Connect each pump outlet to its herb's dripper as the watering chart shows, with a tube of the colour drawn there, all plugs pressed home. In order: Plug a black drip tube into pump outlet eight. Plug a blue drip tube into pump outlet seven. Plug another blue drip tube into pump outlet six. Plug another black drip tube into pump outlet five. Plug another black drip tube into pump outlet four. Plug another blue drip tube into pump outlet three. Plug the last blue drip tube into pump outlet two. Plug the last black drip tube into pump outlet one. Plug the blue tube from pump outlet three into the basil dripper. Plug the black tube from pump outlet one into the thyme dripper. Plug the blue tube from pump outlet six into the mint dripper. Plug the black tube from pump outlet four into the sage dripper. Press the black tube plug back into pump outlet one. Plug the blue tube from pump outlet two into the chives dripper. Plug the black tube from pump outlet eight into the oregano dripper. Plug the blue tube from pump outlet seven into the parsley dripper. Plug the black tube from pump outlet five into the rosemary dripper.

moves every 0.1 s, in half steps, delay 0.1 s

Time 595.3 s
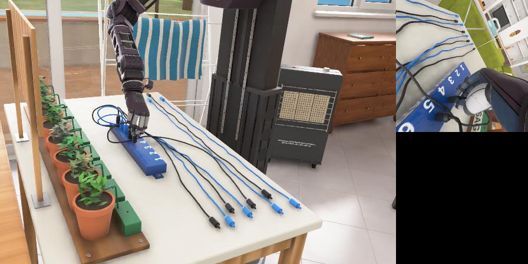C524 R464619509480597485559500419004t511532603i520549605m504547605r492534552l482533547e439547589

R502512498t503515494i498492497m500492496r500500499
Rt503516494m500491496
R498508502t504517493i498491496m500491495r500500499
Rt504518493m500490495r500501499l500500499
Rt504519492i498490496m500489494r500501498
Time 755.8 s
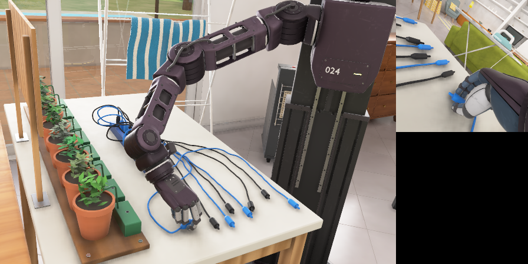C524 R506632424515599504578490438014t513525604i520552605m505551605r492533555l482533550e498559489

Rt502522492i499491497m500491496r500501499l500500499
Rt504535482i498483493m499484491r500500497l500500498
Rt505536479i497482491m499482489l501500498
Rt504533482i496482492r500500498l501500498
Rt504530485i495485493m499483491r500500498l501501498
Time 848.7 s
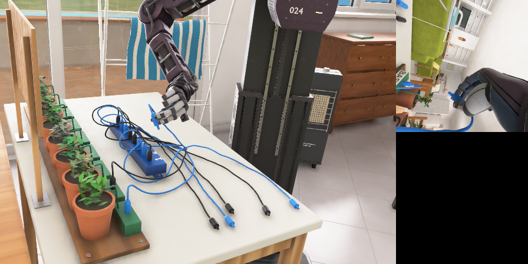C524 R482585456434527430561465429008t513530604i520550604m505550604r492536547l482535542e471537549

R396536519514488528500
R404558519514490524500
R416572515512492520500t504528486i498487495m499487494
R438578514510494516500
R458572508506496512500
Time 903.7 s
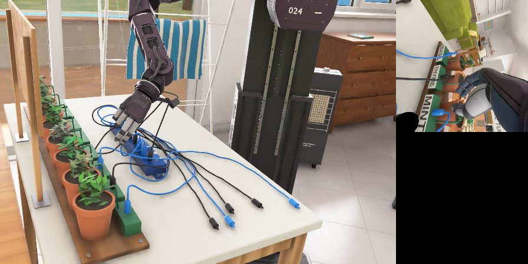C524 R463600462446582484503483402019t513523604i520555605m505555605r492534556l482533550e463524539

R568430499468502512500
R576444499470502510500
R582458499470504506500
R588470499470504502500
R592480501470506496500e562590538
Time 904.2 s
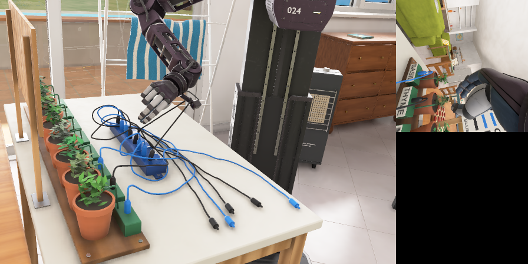C524 R480587460435560453513447416019t513523604i520555605m506555605r492534556l482533550e470537547

R588488503472508494500e578594545
R582504501470504492500e584590537
R586508499468502488500
R592510499472504480500e592574521
R592512499480506472500e594566519
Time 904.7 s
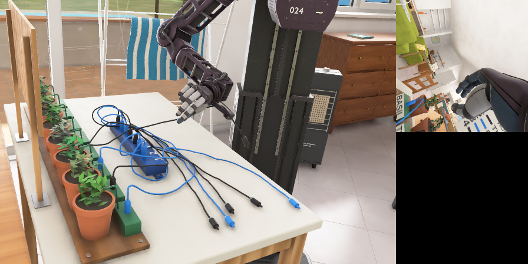C524 R500585460437551441506427431019t513523604i520555605m506555605r492534556l482533550e486555554

R586516501490508464500
R572518501498510462500
R560522498504512462500
R550522498508512462500e576528511
R546524498512512462500e576524511
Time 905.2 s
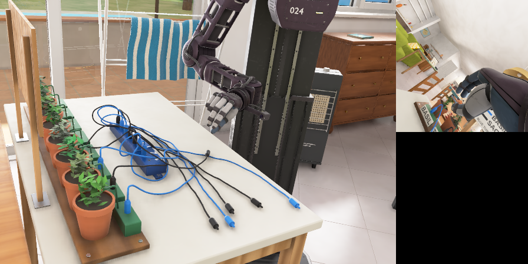C524 R520590460451567445474428436019t513523604i520555605m506555605r492534556l482533550e511569557

R542526500514514464500e564518503
R538528500514516466500
R536530498514516466500
R536534498516516468500
R536536498516516468500
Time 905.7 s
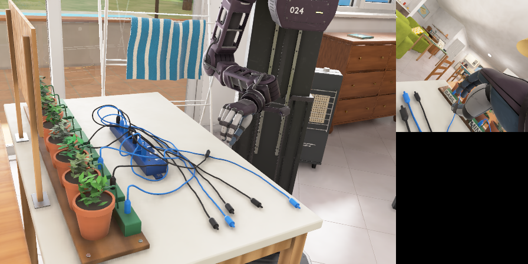C524 R530598461468586459446448433019t513523604i520555605m506555605r492534556l482533550e525573555

R534538496518518468500
R534544494518518468500
R536548492518518468500
R538554488518518468500
R536556484518518470500e538508460
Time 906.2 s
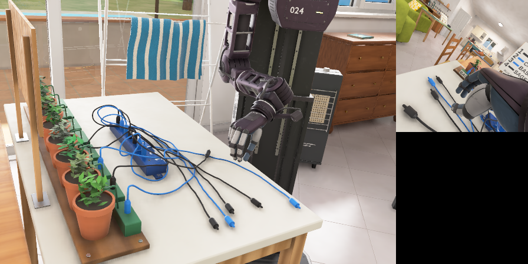C524 R539610460489597477425477438019t513523604i520555605m506555605r492534556l482533550e538575549

R530554482516516474500e524506456
R524546482512512482500e512504460
R516538484508508488500e502502466
R512528488e494502474
R506514494502502498500e492502486
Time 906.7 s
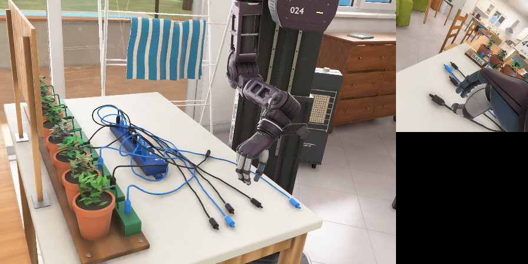C524 R545622456502599486417494444019t513523604i520555605m506555605r492534556l482533550e541576540

hold
hold
R502500500
R502502498
R508508490500498500500
R514516482
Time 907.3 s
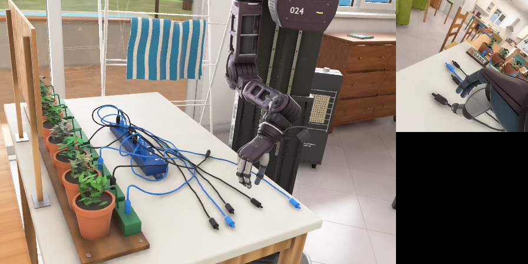C524 R545622456502599487417494445019t513523604i520555605m506555605r492534556l482533550e540576539

R518526476498496500500
R518532476e496500472
R512534482
R504532492500498500500
R502524498
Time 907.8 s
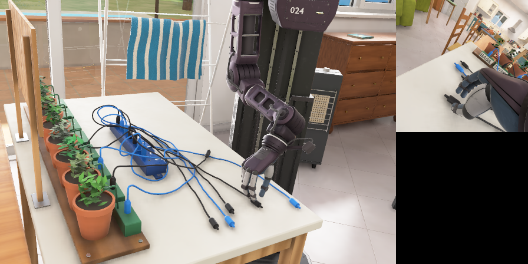C524 R549630451502599486418494443019t513523604i520555605m506555605r492534556l482533550e541576533

R502516502
R502508502
hold
R500504500
hold
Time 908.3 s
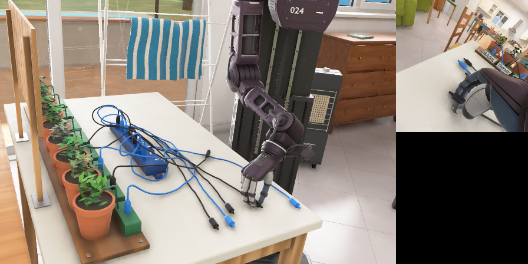C524 R549632451503599486419494442018t513524604i520555605m506555605r492534556l482533550e541576532

hold
Rt500503500i500496500m500496500
hold
Ri500496500m500496500
Rt500504500
Rt501511497i499495498m499495498r500500499
Rt503527489i498487495m499487494r500500498l501500498
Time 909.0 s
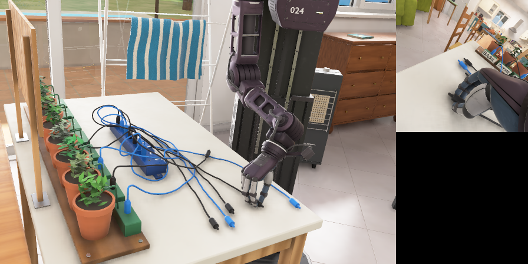C524 R549632451503599486419494442013t513525604i520551605m506551605r492534556l482533550e541576532

Rt505538478i496481491m499481489r500500497
Rt505534481i497482492m499483490
Rt504532483i495484493m499484491r500500498l501500498
Rt504527487i496487495m500487493r500500498
Rt502522491i502488496m499489495r500500498l500500498
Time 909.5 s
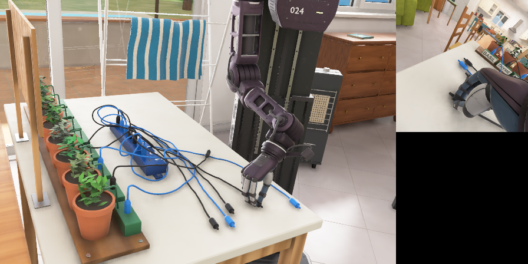C524 R549632451502599486419494442008t513529603i516550605m505549604r492534553l483533548e541576532

Rt501517493i501490496m499491496r500500498l500500498
R502500500t500512496i499493498m498494498r500500498
R502494502t499508497i499495498m500495498r500500498l500500498
R500486502t499505499i499497499m500497499r500501498
R498474502t499503499i500498499m500498499l500501499
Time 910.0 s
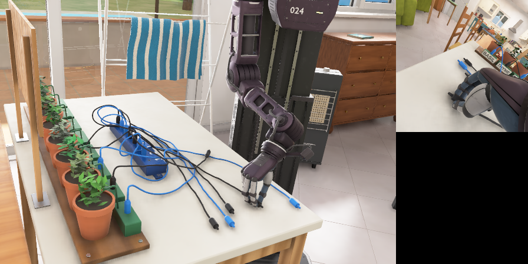C524 R549632451502599486419494442010t513527604i520549605m505550605r492533549l482533545e541576533

R498464504t500506499m500497499
R498454506t500510497i499496499m499495498r499501499
R498452506t501513496i499494498m499494497l500501499
R498454504t501514496m499493497
R500466504t501512496r500501499
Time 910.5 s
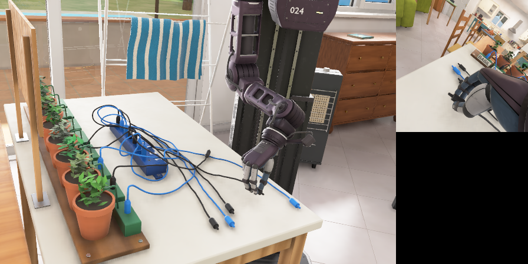C524 R548623452502599486419494442010t512527604i520549605m505550605r491535548l482534544e541576535

R500482502i499495498m500494497
Rt500510497
hold
hold
Rt501511497
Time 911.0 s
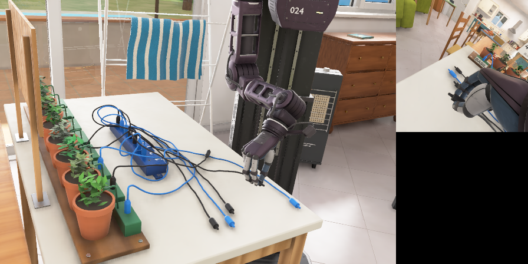C524 R547618452502599486419494442010t512527604i520549605m505549605r491536547l482535543e541576536

hold
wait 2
R494506492500506500500
R482510486500510500500
R470516478500516500500
R462520474498520498500
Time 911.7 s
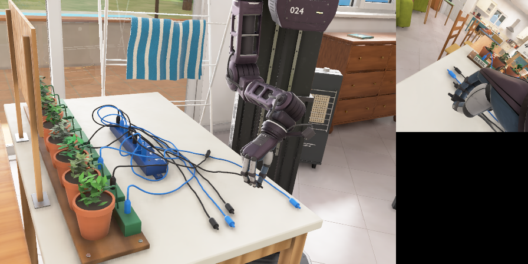C524 R546619451502599486417494445010t512527604i520549605m505549605r491536547l482535543e541576535

R456522470498524498500e492498464
R456522470498524500500t500510497i499496499m500495498e492498460
R458522472498522500500
R466522476500520500500t501511497i499495499
R480522486500514500500t501512496i499494498m499494497
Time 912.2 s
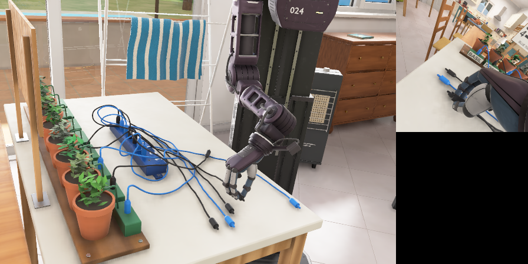C524 R535625444500599484408494462010t512527604i520549605m505549605r491536547l482535543e540576526

R492522494t500510497i499496499m499495498
R500518500t500507498i499497499m500496498
R502510502
R502506502i500497499
Rt500509497i500496498
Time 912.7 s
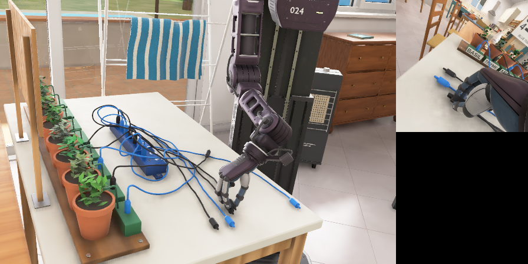C524 R532629442499599484406494468010t512527604i519549605m505549605r491536547l482535543e540575523

Rt501513496i499495498m499495498
Rt501515495i499494498m499494498
Rt502520492i498491497m499491496
Rt502522491i498490496m500490495
R502496502i498489496m500489495
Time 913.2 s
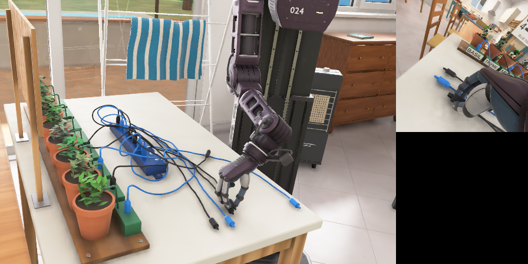C524 R532629442499599484406494468009t513528604i519549605m505549605r491536547l482535543e540576522

R502488502i499489496
R502472500t501517494i499491497m499491496
R502462500t500511497i500494498m499494498
R504452500t500509497i499496498m499495498
R504454500t500507498i500497499m499496499e524500508
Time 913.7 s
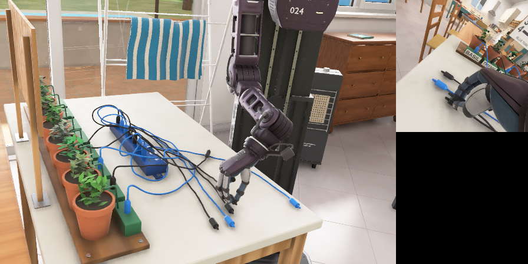C524 R532624442500599484406494468010t512527604i520549605m506549605r491536547l482535543e540576524

R502468500t500505499i500498500m499497499e526498506
Rt500507498i500497499m499496498r500500501l500500501
hold
Rt500507498
hold
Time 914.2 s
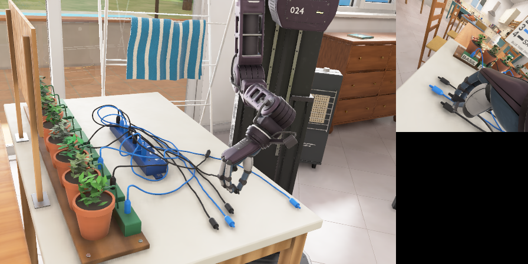C524 R532618442500599484406494468010t512527604i520549605m505549605r492536548l482535544e544575525

R502504500t501511497i499496499m500495498r500500499
R500512500498500500500t501512497i499495499l500500499
R500520500496500500500m500494497e480502500
R498530500494500500500t501511497r500501499e472502500
R498534498494500498500t501508497i499496498m500495498
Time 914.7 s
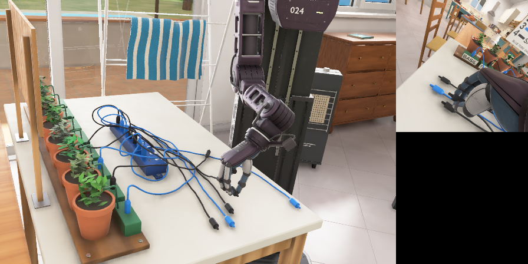C524 R532621442499598483406494468010t512527604i520549605m505549605r492536547l481535543e541576525

R500534500494500498500t500506498i499497499m500497499
R502528500496500498500t500504499i499498499m500498499r500499501l501500501
R502522502t500506499m500497499r500499502
R500516500t500508498i500496499m499496498
R500512500t501509498r500501500
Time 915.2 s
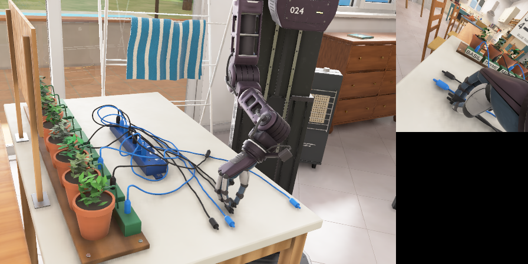C524 R532628442501598479405494468011t512526604i520549605m506550605r492536548l482535543e540576525

hold
R502504500m500496499r500500499
R502504500
hold
Rt500507498i499497499m500497499
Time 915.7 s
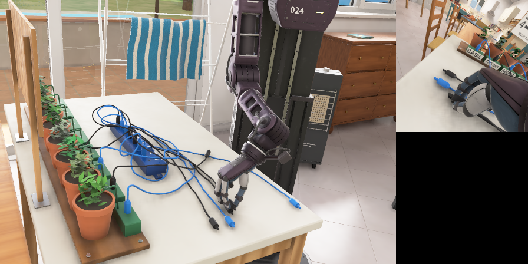C524 R532629442501598479405494468010t512527604i520549605m505549605r492536548l482535544e540576524

Rt500505498i499498499m500498499r500500501
R502500500t500504499l500499501
R502492500r500499502l500499502
R502478500t500508498i499496499m500497499
R502464500t501510497m500496498r499500500l500501500
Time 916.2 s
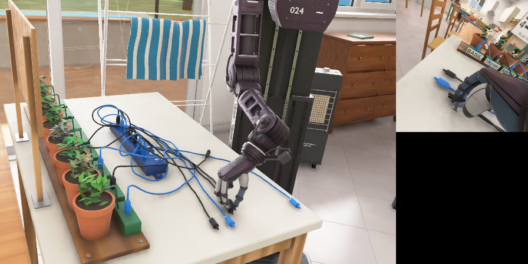C524 R532629442501598479406494468011t512526604i520549605m505549605r492535549l482534545e540576524

R502456502r500501498l500501499
R502452502t501508498l500501498
R502460500m500496499
hold
Rt501507498
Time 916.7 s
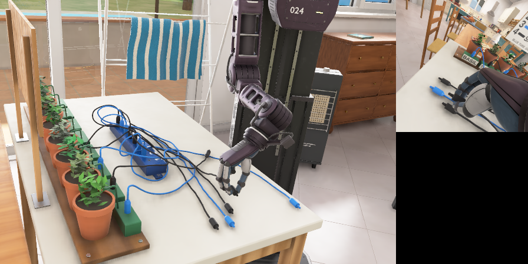C524 R532619442501598479405494468010t512527604i520549605m506549605r492536548l482535544e541576526

Rt501506499m499497499
Rt500505499i500497499r500500501l501500501
Rt500504499i500498499m499498499r500499502l501499502
R502508500m500498499
R500518498502500502500t500504499r500499502
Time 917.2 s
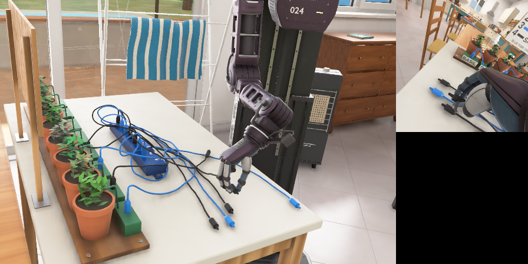C524 R532619442501598479405494468011t512526605i520549605m505549606r492535549l482535544e541576526

R500530498504500502500l500500501
R500538498504502502500t501505499
R502536498
R502528500502500500500
R502518500502500500500
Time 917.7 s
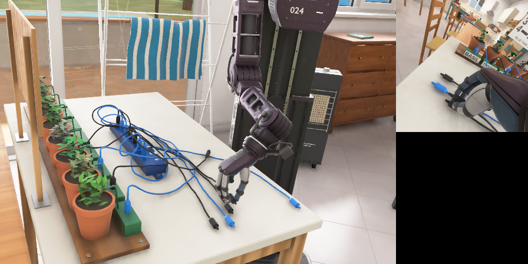C524 R531626441499598482405494469011t512526605i520549605m505549605r492535551l482534546e541576524

R500512500
hold
hold
hold
R502500502
hold
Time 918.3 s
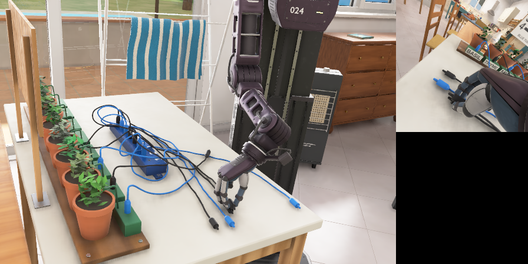C524 R531629441499598483405494469011t513526605i520549605m505549605r492535551l482534546e541575523

R502500502
R502500502
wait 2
Rt500504499i500498500
Rt500501500i500499500m500499500
Rt500499500i500501500m500501500
Rt500497500i500503500m500503500
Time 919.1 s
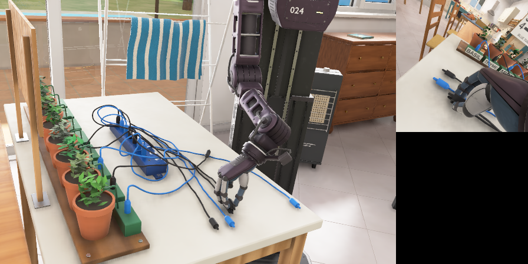C524 R531629441499598482405494469011t512526605i520550605m505549606r492535551l482534546e541575523

Rt500498500
hold
Rt500501500m500502500r500500502l500500501
R502498500r500499502
Ri500501500r500499504l500500501
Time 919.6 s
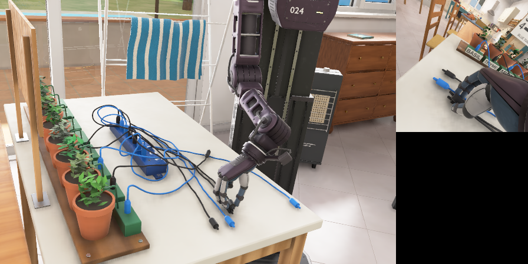C524 R531629441499598482405494469016t512524605i520552605m505553605r492534552l482534546e541575523

R500498500t500501500r500499502l500500501
Rr500500502l500499503
hold
hold
hold
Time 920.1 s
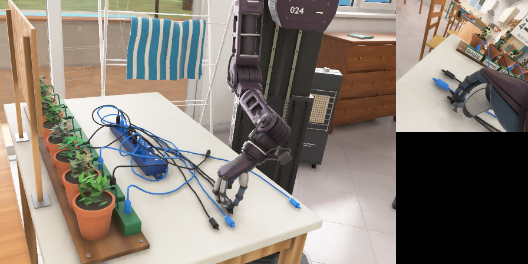C524 R531629441500598482405494469016t512525605i520553605m505553606r492534555l482533550e541575523

hold
hold
hold
R502498500492496498500e486504512
R502500502484492494500
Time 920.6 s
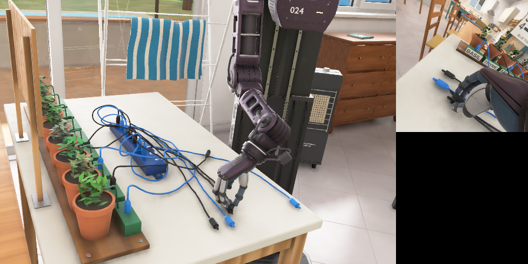C524 R531629441500598482405494468016t512525605i520553605m505553606r492534555l482533550e540576524

R500500504478492492500
R498500506480492492500
R500500504486494496500
hold
hold
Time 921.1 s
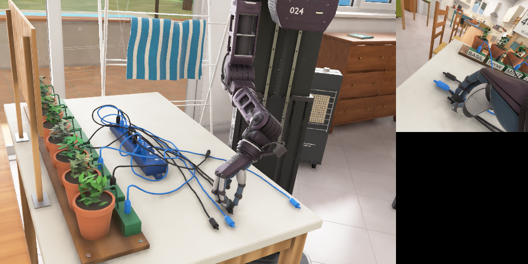C524 R531629442506595469407494464016t512525605i520553605m505553606r492534555l482533550e537577530

hold
hold
hold
hold
R502500498
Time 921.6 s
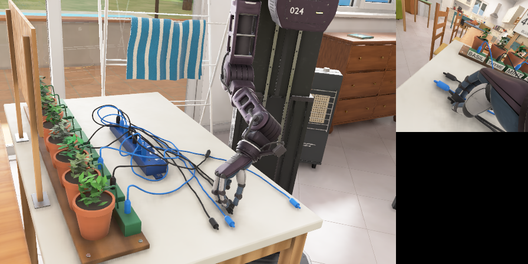C524 R531629442506595468407494463016t512525605i520553605m505553606r492534555l482533550e537577530

hold
hold
hold
Rt501509498i499496499m500496499
Rt503524491i498488496m499488495r500500498l501500498
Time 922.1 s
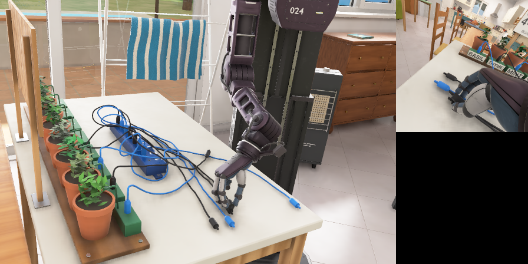C524 R531629441506595468407494463016t512525605i520553605m505553606r492534555l482533550e537577530

Rt501508498i499496499m500496499r499500500l501500500
Rt502519492i498489496m500491496r500500499l500500499
Rt504531484i497483493m499485492r500500498l500500498
Rt504529485i498484493m499486492
Rt504527487i498484494m500486493r500500498
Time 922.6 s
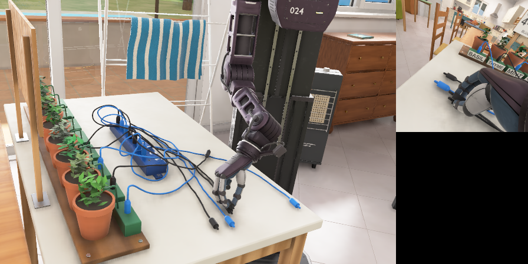C524 R531629441506595468407494463008t512530604i519552605m503550604r492534553l482533548e537577530

Rt503525488i498485494m501488494r500500498l501501498
Rt502522490i498488495m500490495r500500498
Rt502518493i499491497m499492497r500500498l500500498
R502496502t502514495i500492498m500494498r500500498l500500498
R502488502t501512496i499494498m499494498r500500498
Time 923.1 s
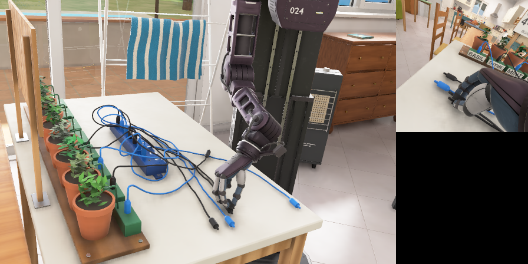C524 R531629441506595468407494463009t512530604i520551605m505550605r492534550l483534545e537577530

R500478504t501509497i499494498m500495498r500501498
R500466506t501507498i499496499m500496498l500501499
R498458508t501506498m500497498
R500452508t501508498m500496498r499501499
R500460506t501509497i499495498
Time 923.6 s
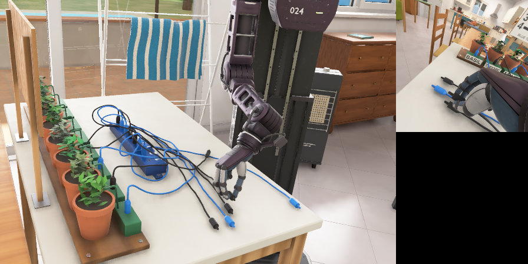C524 R531621443506595468407494463010t512529604i520551605m505551605r492534548l482535543e536577533

Rt501512496i499493498m500495498
R502494500r500501499
Rt501514495m499493497
Rt502514495i499493497
R502496500t502513495m499494497r500501500
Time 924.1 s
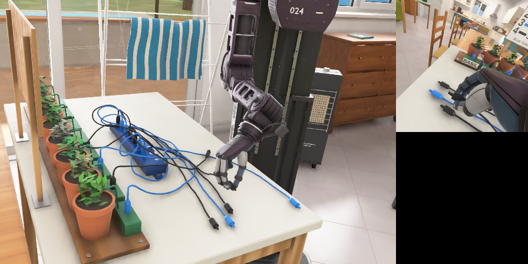C524 R531617443506595468407494463009t512529604i520551605m505551605r492536547l482535543e536577533

R510482502500502500500t502512496m500494498
R520464502t502515495m500493497e508500498
R534444504498502500500t503519492i498490497m500491496
R542432504498504500500t503520492e546496500
R552432504e584492503
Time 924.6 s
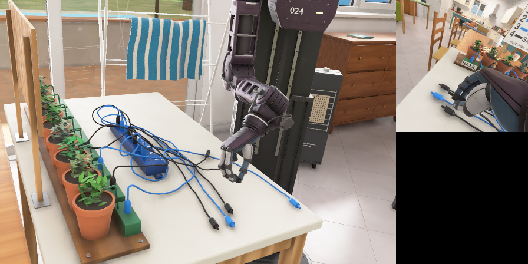C524 R534611444506594468407494464009t512529604i520551605m505550605r492536547l482535543e538577533

R542450504t502518493e578490503
R524476502500502500500t502517494i499491497
Rt502515495i499492497m499493497
Rt502513495i499493497
Rt502512496i499494498m500494498
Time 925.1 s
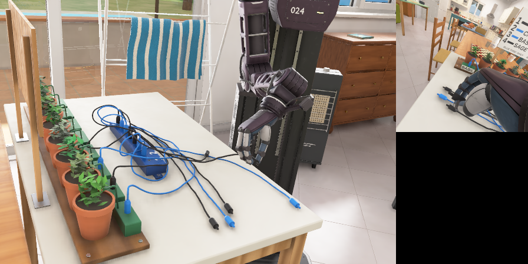C524 R541601445505594467406494467009t512529604i519551605m505550605r492536547l482535543e551575534

Rt502511497m500495498
Rt502513496i499493498m500494498
R504502490t502514495m500493497
R506504474t502513496m500494497
R510506454498500500500t502511496i500494498e496498456
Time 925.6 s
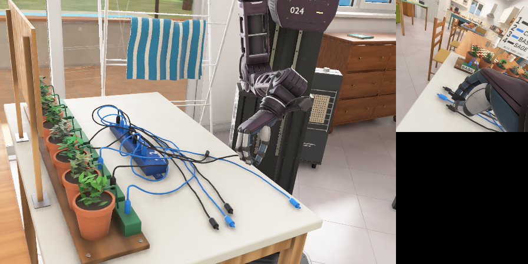C524 R541601443506594467406494467009t512529604i519551605m505550605r492536547l482535543e552575531

R512508438t501509497i500495498m499495498e490496438
R513508428500502500500m499496498e489492428
R513508424500502500500e487488422
R513508428t502513496i499494499m500494498e485486426
R513506432498500498500t503515495i499493498m500493497e481482428
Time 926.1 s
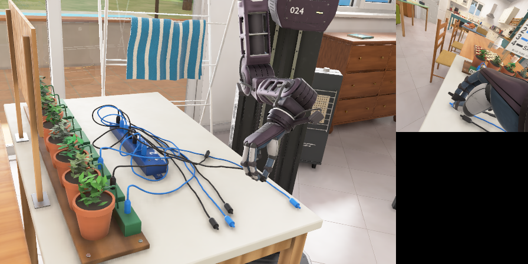C524 R544603427505594466406493468010t512529604i520551605m505551605r492536547l482535543e549573514

R510504440t503517494i498492497m500492496e481480436
R508504452498502500500t502514495i499493497m500493496e482482448
R506502468t502512496i499494498m500494497e488488464
R504500486m500495498e494494484
Rt502514495m499493497
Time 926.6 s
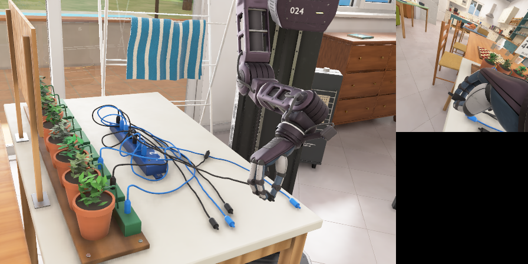C524 R546604414505594465405493469009t512529604i520551605m506551605r492536547l482535543e545569502

Ri499493498
Rt502513496
hold
R498498504500498500500t503516494i498492497m500492497
R480494516500494506500t505527487i497487495m500487494r500500501
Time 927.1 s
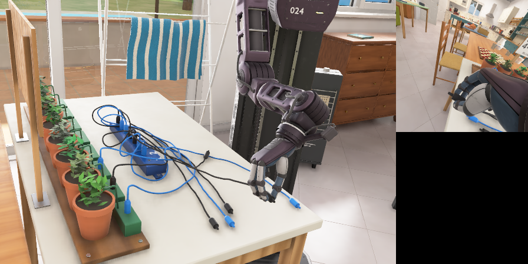C524 R546604415505594465405493468009t512529604i521550605m505550605r492536547l482535543e545569503

R456488532498488512500t505532483i497484493m499485492
R434484547496482522500i497483493m499484492r499500500e455528568
R418480557494478528500r500500499e443526582
R418480557494476532500m503485493
R424482551494474534500t505529485m503487493
